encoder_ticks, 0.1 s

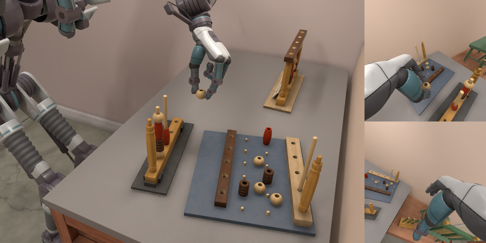R joints 130 64 -50 105 -98 107 -144, 643 -391 512, 0 0 -100, 100 0 0, 119, tips 21 -14 152, 30 130 154, 6 130 155. L joints 129 50 -94 118 70 -54 73, 705 30 201, -8 -38 -92, -98 20 0, 11, tips 21 -36 153, 23 -79 155, 9 -55 79. Torso joints 378. Base. Camera 1012 -674 627, -38 73 -57, 89 46 0
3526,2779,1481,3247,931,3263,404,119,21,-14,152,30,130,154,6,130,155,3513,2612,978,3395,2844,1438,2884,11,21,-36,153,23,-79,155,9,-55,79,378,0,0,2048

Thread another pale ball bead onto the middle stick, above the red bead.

3526,2780,1482,3247,931,3263,404,119,21,-14,152,30,130,154,6,130,155,3535,2603,991,3462,2778,1336,3061,0,21,-45,151,24,-70,153,9,-55,79,378,0,0,2048
